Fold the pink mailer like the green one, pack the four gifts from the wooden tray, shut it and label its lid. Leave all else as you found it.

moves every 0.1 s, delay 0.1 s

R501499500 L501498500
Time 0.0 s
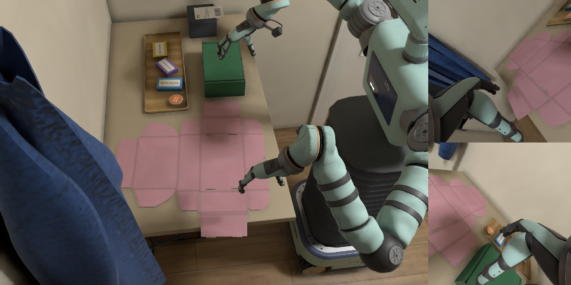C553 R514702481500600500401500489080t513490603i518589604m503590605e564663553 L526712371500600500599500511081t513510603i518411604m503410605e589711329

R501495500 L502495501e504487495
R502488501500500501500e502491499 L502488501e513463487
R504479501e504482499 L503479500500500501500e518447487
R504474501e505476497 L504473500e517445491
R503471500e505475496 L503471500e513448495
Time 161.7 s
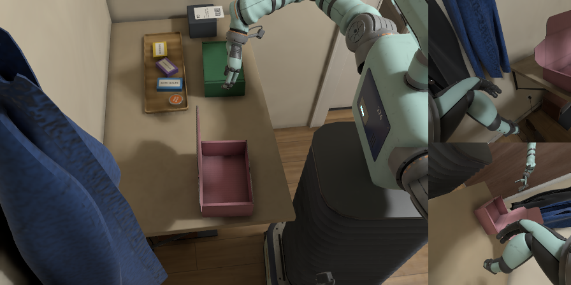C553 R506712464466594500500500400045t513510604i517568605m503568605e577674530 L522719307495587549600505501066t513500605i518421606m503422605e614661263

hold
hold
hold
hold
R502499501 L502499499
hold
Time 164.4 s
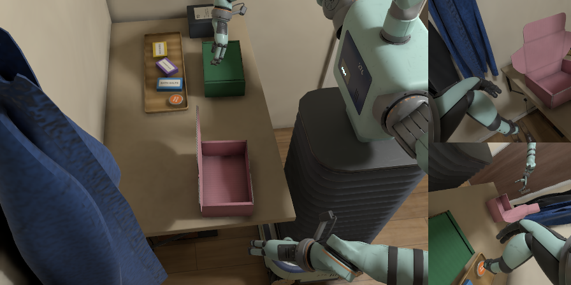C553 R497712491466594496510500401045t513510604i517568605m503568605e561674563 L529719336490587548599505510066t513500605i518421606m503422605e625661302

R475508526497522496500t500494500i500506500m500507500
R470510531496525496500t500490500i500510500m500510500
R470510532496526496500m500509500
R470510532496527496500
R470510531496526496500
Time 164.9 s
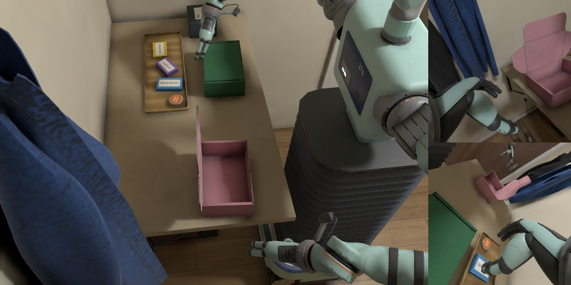C553 R483717505473596503470495405063t513502604i517577605m503577605e561675563 L529719336490587548599505510066t513500605i518421606m503422605e625661301

R470509531497526496500
R470509531497526496500
R469510532496526496500
R469510532496527496500
R470510531497527496500
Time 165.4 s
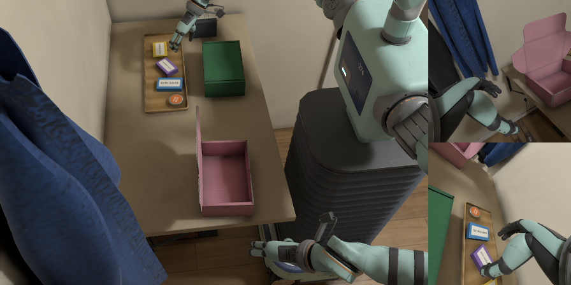C553 R466724522485599506428493431065t513501604i517578605m503578605e556678560 L529719336490587548599505510066t513500605i518421606m503422605e625661301

R470510531497526496500
R469509532497526496500
R469509532497526496500
R470510531497526497500
R472509529498525497500
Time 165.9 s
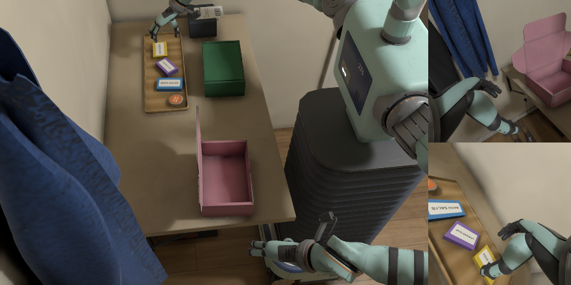C553 R449730539497600503404498474065t513501604i517578605m503578605e544682551 L529719336490587548599505510066t513500605i518421606m503422605e625661301

R483505518499516498500
R495500506
hold
hold
R502514500501498500500
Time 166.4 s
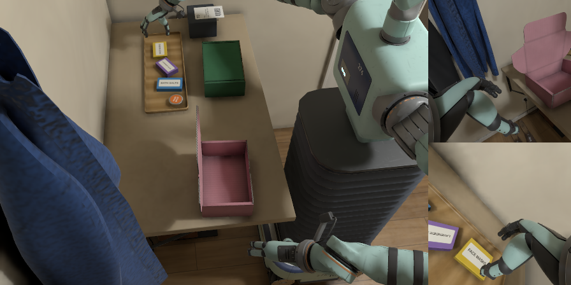C553 R443732546500600502400500492065t513501604i517578605m503578605e539683547 L529719336490587548599505510066t513500605i518421606m503422605e625661302

R502529501502497500500
R502530501501497500500
R502526501
R501522500500499501500
R501517500
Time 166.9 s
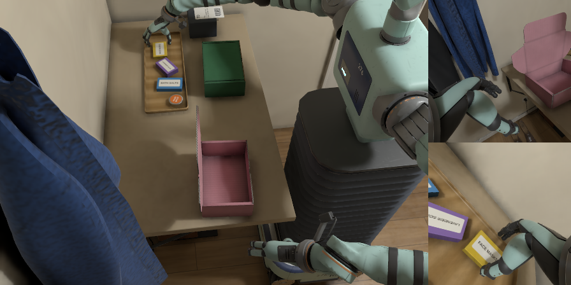C553 R443747546500600503401500488065t513501604i517578605m503578605e538690543 L529719336490587548599505510066t513500605i518421606m503422605e625661302

R502509500
hold
hold
hold
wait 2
R500498500
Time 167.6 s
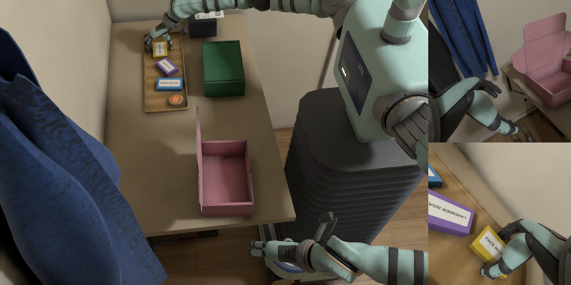C553 R444750546499600503401500488065t513501604i517578605m503578605e538691542 L529719336490587548599505510066t513500605i518421606m503422605e625661302

hold
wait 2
Rt500507500i500493500m500495500
Ri500489500m500489500
Rt500507500i500494500m500489500
Rt500506500i500494500m500495500
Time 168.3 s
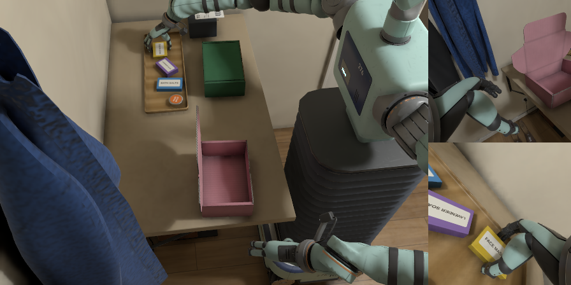C553 R443750546499600503401500488053t513506604i517571605m503572605e538691542 L529719336490587548599505510066t513500605i518421606m503422605e625661302

R501498500t500503500i500499500m500501499
Rt500507500i500496500m500500499
Rt500511500i500494500m500497499
Rt500512500i500492500m500496500
R501492500t501512500m500495500
R501481500i500491499
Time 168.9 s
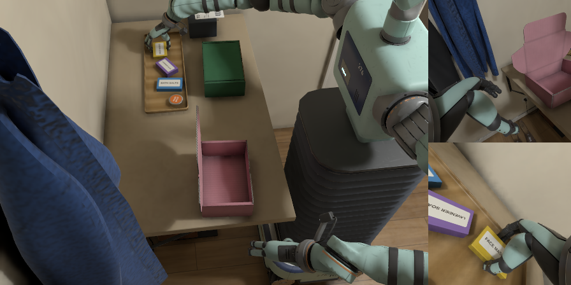C553 R443749546499600503401500488049t513508605i518569605m503570605e538691542 L529719336490587548599505510066t513500605i518421606m503422605e625661302

R503470496500498500500
R505461491500494500500
R508456485500491500500
R511455479500489500500
R516464472500488499500
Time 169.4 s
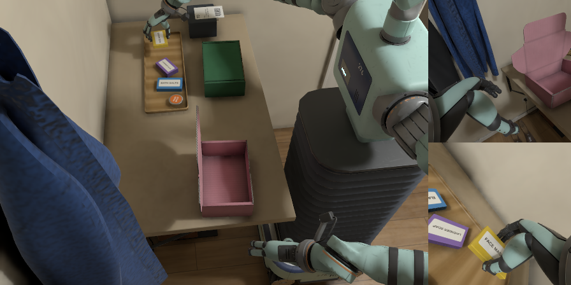C553 R446729540498600504403499476049t513507605i518569605m503569605e542682549 L529719336490587548599505510066t513500605i518421606m503422605e625661302

R524481463500488499500e512489513
R529492456499487500500e515492513
R531495454499487500500
R532496454499487499500
R532497454499487499500
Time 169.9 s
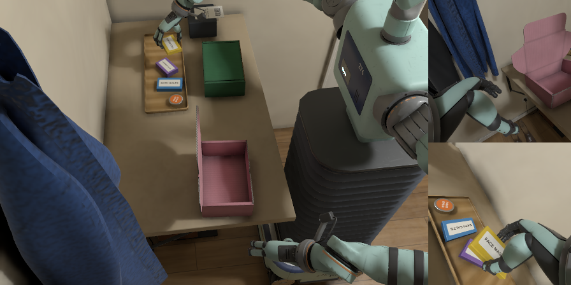C553 R461724517498600504411500454049t513507605i518569605m503569605e549678556 L529719336490587548599505510066t513500605i518421606m503422605e625661301

R531496454499488499500
R530496454499488499500
R531496454499487499500
R531496454500487500500
R531496454499487500500
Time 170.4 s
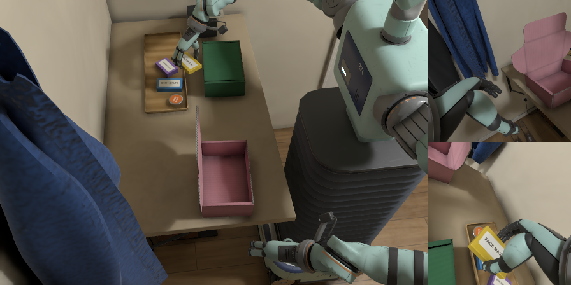C553 R477722492497600504424500435049t513507605i518569605m503569605e549678556 L529719336490587548599505510066t513500605i518421606m503422605e625661301

R531496454499487499500
R531496454499488499500
R531496455500488499500
R531495455500487500500
R530495455499487500500
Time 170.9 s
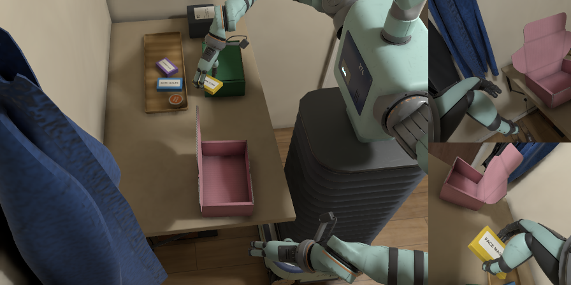C553 R494720466497600503442501419049t513507605i518569605m503569605e542681550 L529719336490587548599505510066t513500605i518421606m503422605e625661301

R529497454499488499500
R526499453499488499500
R524501451499488500500
R523502451500488500500e476516460
R517502451500487500500
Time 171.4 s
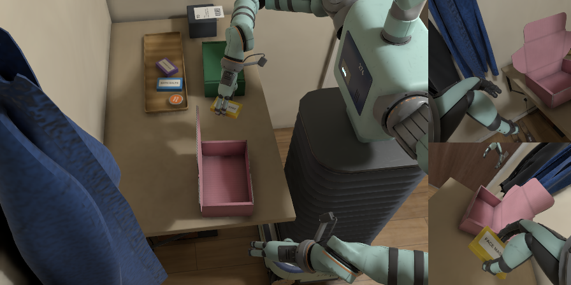C553 R508721440497600502462501407049t513507605i518569605m503569605e529688532 L529719335490587548599505510066t513500605i518421606m503422605e625661301

R507502449499487500500
R501502448499488500500
R499502447499488500500
R498502447499488500500
R498502448499488500500
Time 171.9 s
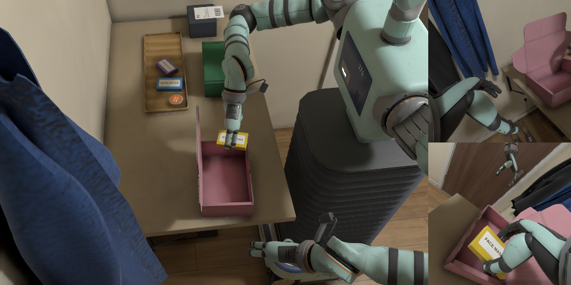C553 R509723410497600502485501401049t513507605i518569605m503569605e519691504 L529719335490587548599505510066t513500605i518421606m503422605e625661301

R498502448499488500500e497503447
R498502447499488501500e502502445
R499502460499491501500
R499500483
hold
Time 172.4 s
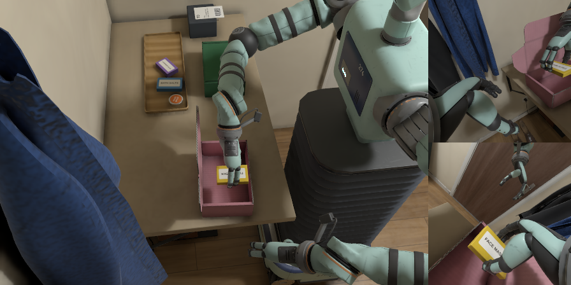C553 R508725387497600501503501400049t513507605i518568605m503569605e519691481 L529719335490587548599505510066t513500605i518421606m503422605e625660301

hold
hold
hold
R492513500
R485527501499501500500
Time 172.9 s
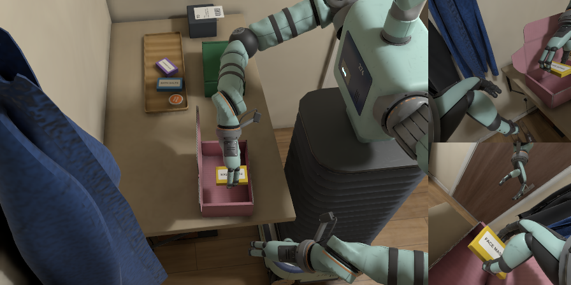C553 R507727387497600500503501400049t513507605i518568605m503569605e519692481 L529719335490587548599505510066t513500605i518421606m503422605e625661301

R488534502
R495535502
R500532502
R501528501
R501522501
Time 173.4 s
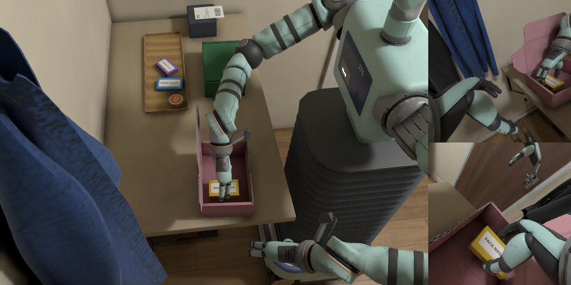C553 R503746387497600500502500400049t513507605i518568605m503569605e524702480 L529719335490587548599505510066t513500605i518421606m503422605e625661301

R501515501
R501508501
R501501501
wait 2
R501498501t501509499i499495500m500498500
R501496501t500503500i500498500m500499500
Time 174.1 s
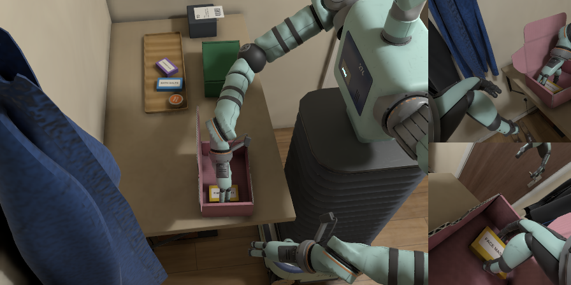C553 R503751387497600500502500400049t513507605i518568605m503569605e526704480 L529719335490587548599505510066t513500605i518421606m503422605e625661301

R501489501t500499500i500501500m500501500
R501480501t500499500i500501500m500501500
R501468502t500498500i500502500m500502500
R501460503t500498500i500502500m500503500
R502462512t500494500i500507500m500507500
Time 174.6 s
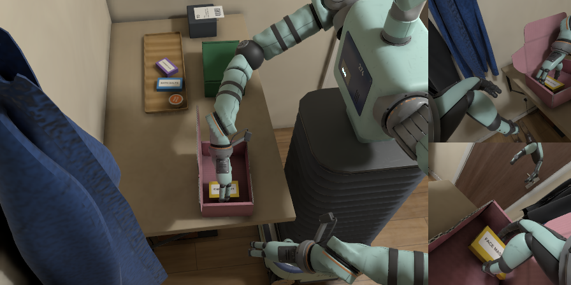C553 R503740387496600500502500400053t513505605i518571605m503571605e522698481 L529719335490587548599505510066t513500605i518421606m503422605e625661301

R503469525i500508500m500507500
R505480540500500501500t500496500
R507488552500501501500
R508491558500501501500
R509492559500500501500
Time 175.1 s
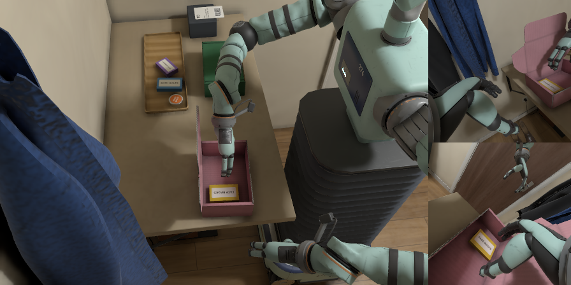C553 R505728407494600499501499400066t513500605i518579605m503578605e520695504 L529719335490587548599505510066t513500605i518421606m503422605e625661301

R509493558501500501500
R507493557501500501500e517496552
R500494557501500501500
R492495557501500501500
R485495555500500501500
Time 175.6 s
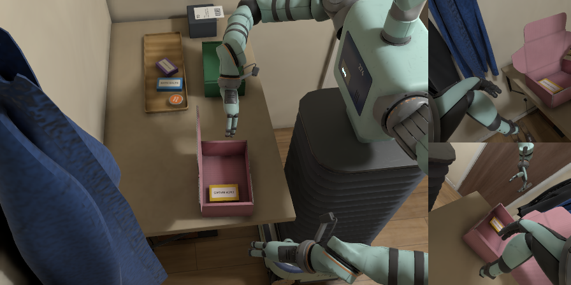C553 R507725438491600499501499400066t513499605i518579605m503578605e530691533 L529719335490587548599505510066t513500605i518421606m503422605e625661301

R479497554500500501500
R472501550501500502500
R466504545
R463506542500501502500
R461508541e505504503
